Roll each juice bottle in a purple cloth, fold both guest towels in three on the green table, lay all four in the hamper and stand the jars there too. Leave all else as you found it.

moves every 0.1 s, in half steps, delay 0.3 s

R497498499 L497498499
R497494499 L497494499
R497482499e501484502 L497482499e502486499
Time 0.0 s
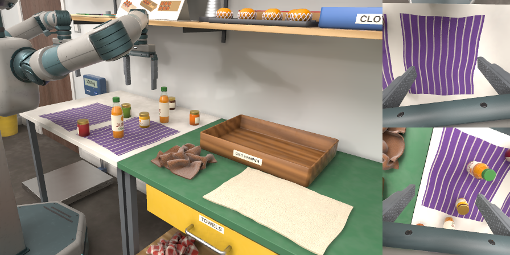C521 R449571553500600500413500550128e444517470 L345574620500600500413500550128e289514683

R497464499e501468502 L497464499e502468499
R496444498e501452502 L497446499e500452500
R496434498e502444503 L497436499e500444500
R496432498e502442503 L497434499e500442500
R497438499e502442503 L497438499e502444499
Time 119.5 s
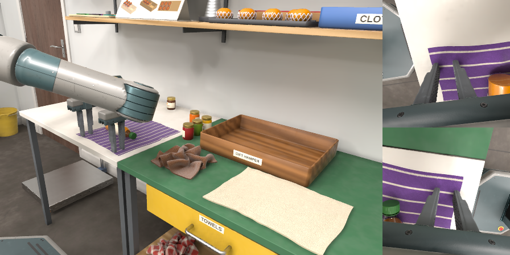C521 R430630521500600500436500423028e466556445 L384630559500600500564500577028e318561612

R504502507 L504502509500500500494
R503504508500500500494 L503502508
R503504508 L504500507502500499497
hold
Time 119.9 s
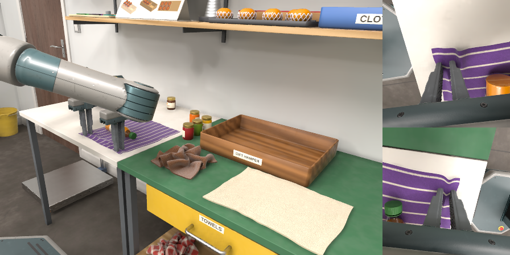C521 R430630522500600500436499423014e466556446 L385630560500600500564500576015e318561612

L501502504500500500506
hold
R500502500502500499497 L498502501500500500497
L497502499500500500497
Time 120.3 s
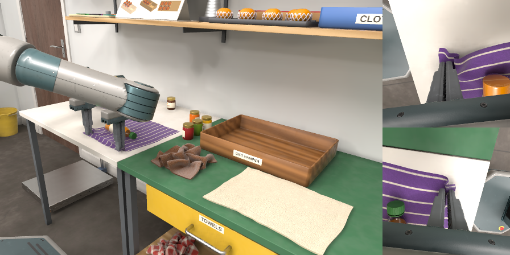C521 R431630523499600500436499423007e466556446 L386630561500600500564500576002e319561612

R500502500500500500497
hold
L497502499500500500497
R497504499499500498504
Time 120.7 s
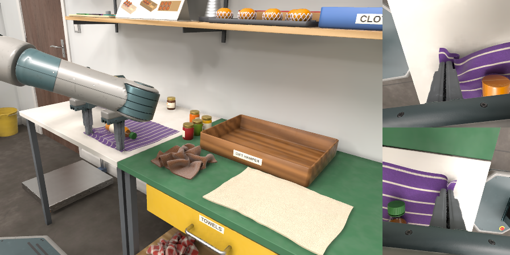C521 R431630523500600500436500423002e466556446 L386630561500600500564500576002e319561612

hold
L497502499500500500504
R497502499500500500500
hold
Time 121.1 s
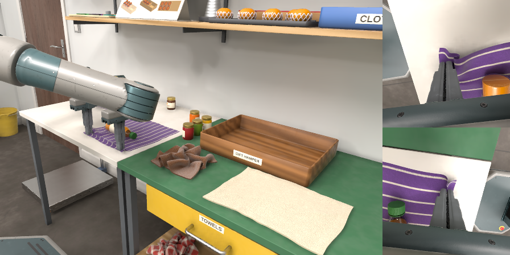C521 R432630523500600500436500423002e466556446 L386630561500600500564500576002e319561612

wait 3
R498494501 L499490503
R501484504 L501480504
R503474505e504482507 L502470506
R502468506 L502466506
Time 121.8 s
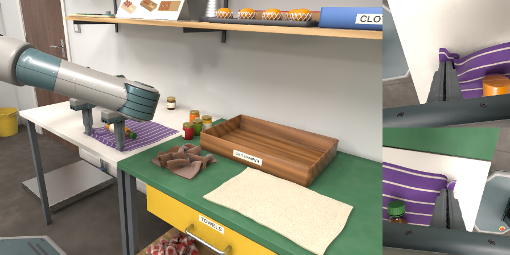C521 R432630523500600500436500423002e466556446 L386630561500600500564500576002e319560612

R503464505498500501500 L502466506
R506464508497500502500 L504464507497500502500
R507464510 L506464508
R508464512495500503500 L508464512495500503500
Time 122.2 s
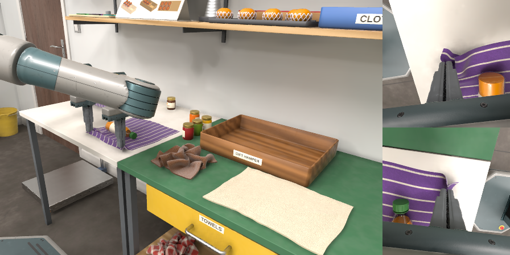C521 R432626524500600500436499423002e467553447 L387625562500600500564500576002e319557613

R508466512495500503500 L509466513493500504500
R510466515493500504500 L510466515495500506500
R511466517493500504500 L510466515495500506500
R511466517492500506500 L511468517495500506500
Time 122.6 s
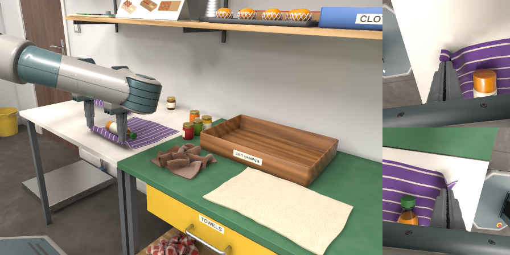C521 R434621526498600498436497423002e467551449 L388621564498600498564503576002e319555614

R512470518492500506500 L514472517492500506500
R515472521492500506500 L516474520492500506500
R517476522492500506500 L517474522493500504500
R517478522493500504500 L517476522493500504500
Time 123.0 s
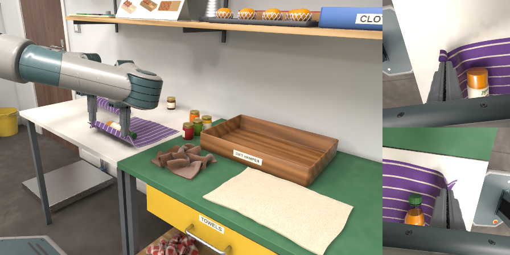C521 R436616528495600494436492424002e468548452 L390616566495600494564508576002e321552614

R519480524493500504500 L519480524493500504500
R520484525493500504500 L520484525493500504500
R521486527493500504500 L521488527493500504500
R521488527493500504500 L521490527493500504500
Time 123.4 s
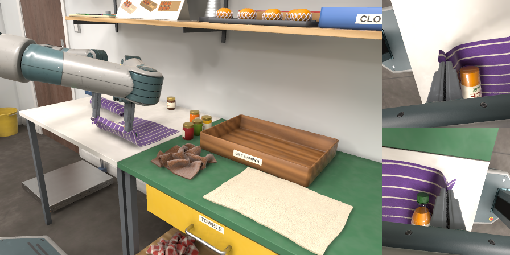C521 R439612532491599489437486424002e468546458 L394611570491599489564514576002e323549614

R513490520495500503500 L513492520
hold
hold
hold
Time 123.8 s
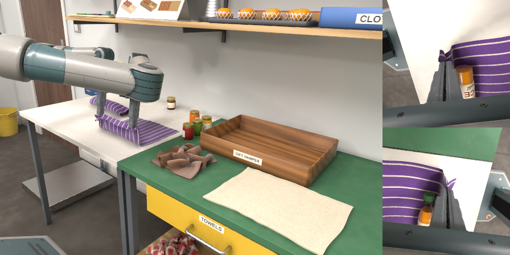C521 R443610537488598485437481425002e468546463 L397610574488598486563519575002e325548613

hold
hold
hold
hold
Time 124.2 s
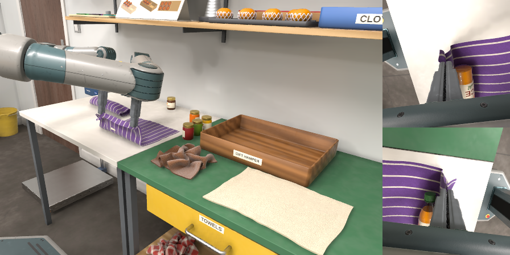C521 R443610537488598485437481425002e468546464 L397610575488598486563518575002e325548613

L496500501
hold
L497500502498500501500
hold
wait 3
